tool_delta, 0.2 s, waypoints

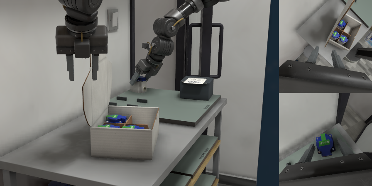R -2 357 1658, -45 78 43, 69 0 72, 74. L -134 178 900, -7 90 43, 99 1 14, 42. Base. Camera 424, 0 24 97, 100 0 0

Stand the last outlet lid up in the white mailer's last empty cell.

R500500501500500500500 L500500500 B500500500
